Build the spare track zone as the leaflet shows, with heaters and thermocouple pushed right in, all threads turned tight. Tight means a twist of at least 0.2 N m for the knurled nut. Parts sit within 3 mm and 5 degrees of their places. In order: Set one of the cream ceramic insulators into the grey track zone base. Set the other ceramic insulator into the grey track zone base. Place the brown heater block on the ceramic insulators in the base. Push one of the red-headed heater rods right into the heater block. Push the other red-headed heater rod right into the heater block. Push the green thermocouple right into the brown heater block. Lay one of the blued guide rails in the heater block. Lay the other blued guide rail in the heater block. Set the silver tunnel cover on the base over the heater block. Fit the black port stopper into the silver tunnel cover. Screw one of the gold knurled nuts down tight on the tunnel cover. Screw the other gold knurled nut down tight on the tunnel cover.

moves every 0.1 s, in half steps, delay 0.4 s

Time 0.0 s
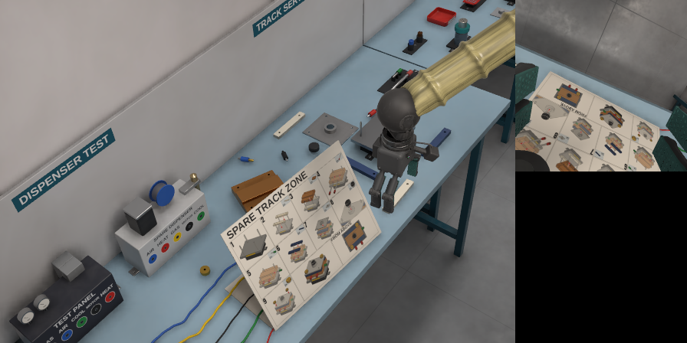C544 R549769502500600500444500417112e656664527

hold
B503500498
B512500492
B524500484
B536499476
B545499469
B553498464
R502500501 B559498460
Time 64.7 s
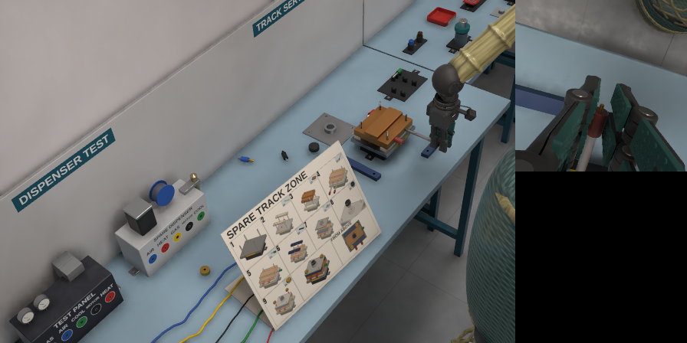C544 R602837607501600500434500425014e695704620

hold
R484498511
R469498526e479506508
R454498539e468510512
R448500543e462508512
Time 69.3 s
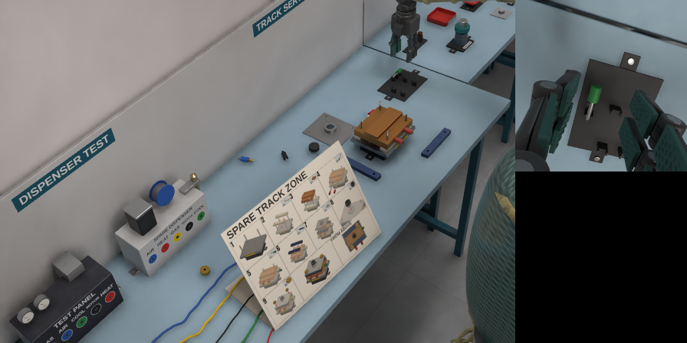C544 R593834720500600499575500433050e675742640

hold
R499514497500500500472
R501530498
R501544498501500498500
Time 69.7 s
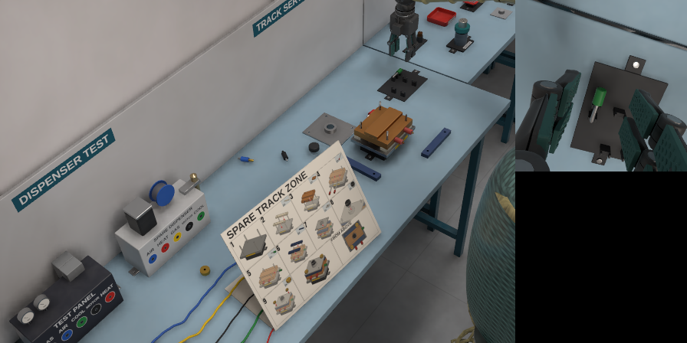C544 R592834721500600500575500434050e674742640

R501548498e492524508
R499544497e495526507
R500536500
R501528498500500500500
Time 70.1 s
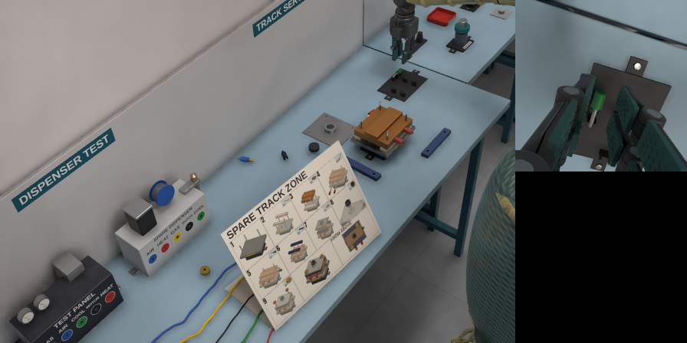C544 R592838720500600500575500434022e673743640

R499522497
hold
R499502497
R501498498500500500478
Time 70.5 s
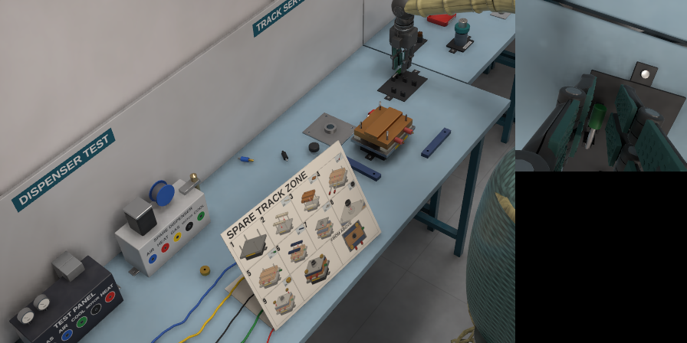C544 R592848720501600500575500434022e672748641

hold
R498500499
hold
hold
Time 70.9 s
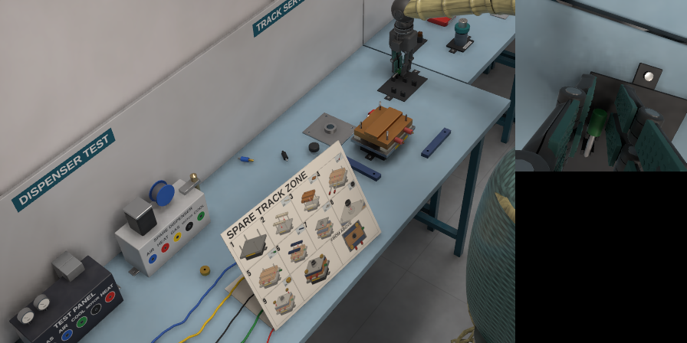C544 R592850720501600500575499434022e671749641

hold
R501480498
R500458496
R495440476
R492436453e533460489
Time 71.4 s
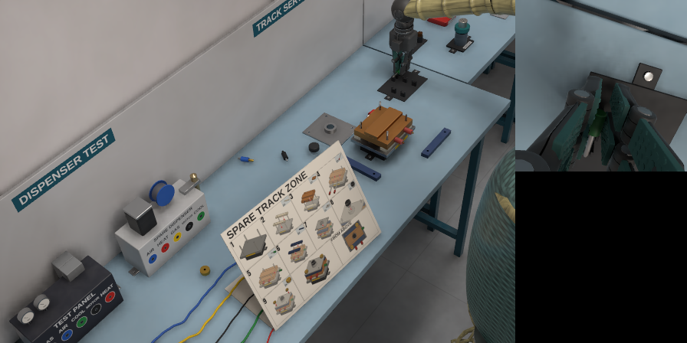C544 R592850720501600500575499434012e671749641

R490452428
R488472409
R485484400
R484484397e532468486
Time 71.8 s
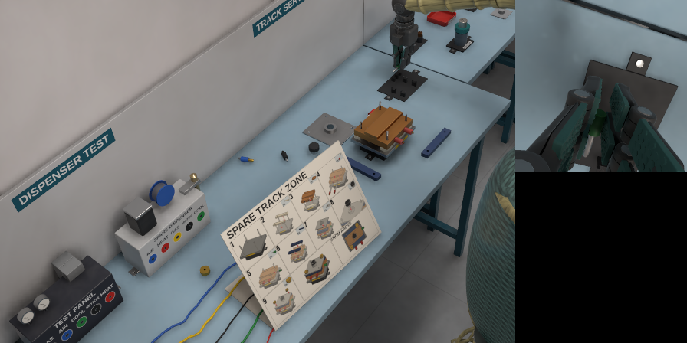C544 R592841717501600500575500434012e673744640

R484482397e530472487
R486484398e525472487
R486484398e521474487
R485486400
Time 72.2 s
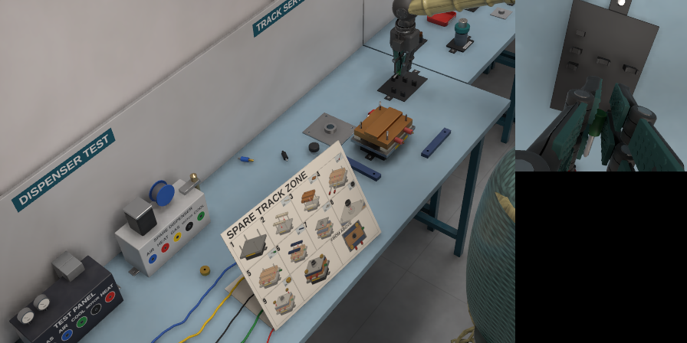C544 R589835698501600501575500434012e682735637

R486486408
R488488423
R490490443
R495494463
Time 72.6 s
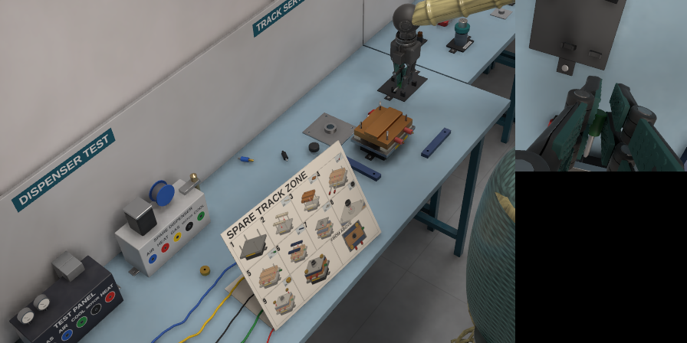C544 R586832679500600501575500434012e688729634

R497498481
hold
hold
hold
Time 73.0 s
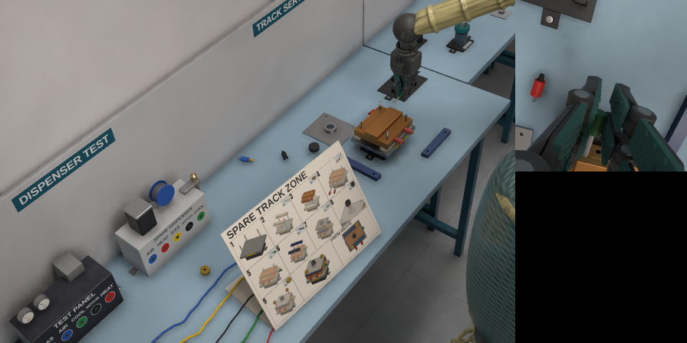C544 R583829661501600500575500434012e689724632

R503510497e505510502
R507522494e509514504
R510530491
R510528491
R507522490
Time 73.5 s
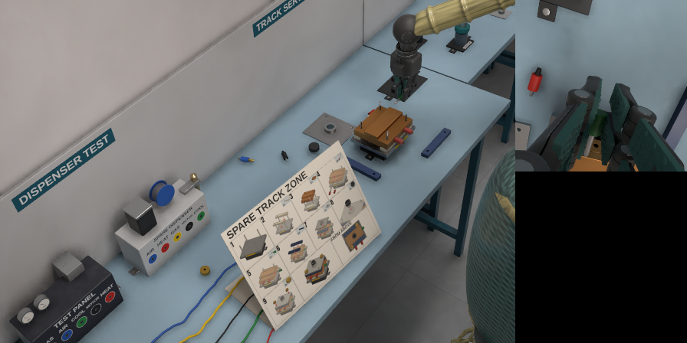C544 R583829660501600500575499434012e689723632

R502514490
hold
hold
hold
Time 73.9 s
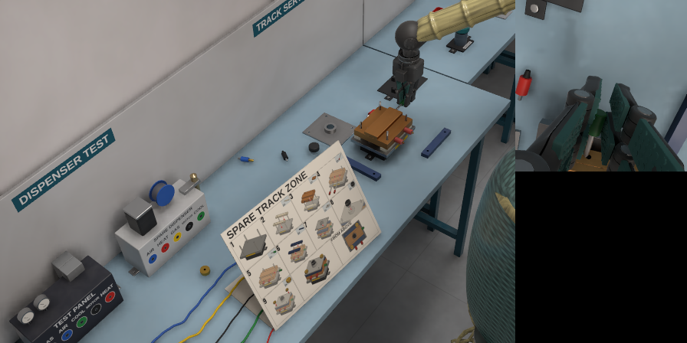C544 R585835658501600500575499434012e690726632

R497498497
R494498493
R492500492
R492500492
